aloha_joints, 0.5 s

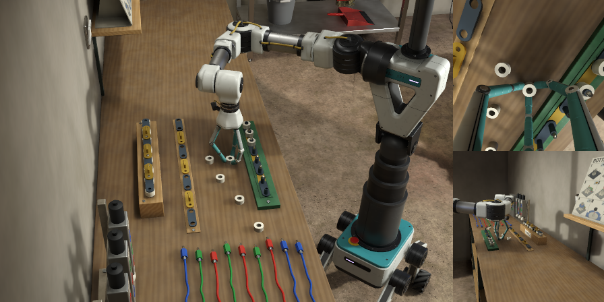R joints 80 81 -71 107 -92 94 70, 447 -402 13, 0 0 -100, -71 70 0, 22, tips 0 -16 199, 16 10 200, -15 9 199. Torso joints 274. Base. Camera 1627 476 1185, -63 -48 -61, -60 80 0
[1.392, 1.419, -1.243, 1.866, -1.604, 1.635, 1.215, 0.13, 0.000, -0.016, 0.199, 0.016, 0.010, 0.200, -0.015, 0.009, 0.199, 0.274, 0.000, 0.000, 0.000]

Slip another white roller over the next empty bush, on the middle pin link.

[1.445, 1.416, -1.193, 1.903, -1.561, 1.730, 1.257, 0.04, 0.000, -0.005, 0.196, 0.001, 0.000, 0.194, -0.002, 0.001, 0.195, 0.274, 0.000, 0.000, 0.000]
